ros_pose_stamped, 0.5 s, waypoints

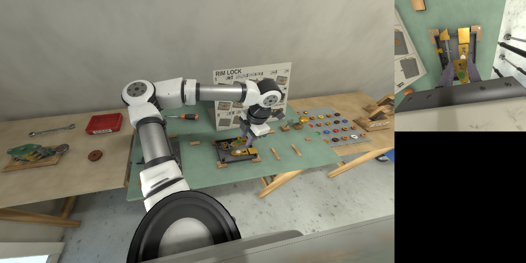R 539 -275 102, 0 -1 -100, -99 -15 1, 30. Base. Head -10 50. Camera 246 -14 549, 63 -11 -76, -17 -99 0
pose: {position: {x: 0.5388, y: -0.2753, z: 0.1023}, orientation: {x: 0.759, y: -0.652, z: 0.003, w: 0.006}}
gripper: {position: 0.0300}
base: {forward: 0.0000, left: 0.0000, turn_left: 0.000}
head: {pan: -0.173, tilt: 0.871}

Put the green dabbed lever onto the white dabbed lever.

pose: {position: {x: 0.5268, y: -0.2911, z: 0.0477}, orientation: {x: 0.709, y: -0.705, z: 0.002, w: 0.006}}
gripper: {position: 0.0000}
head: {pan: -0.174, tilt: 0.871}
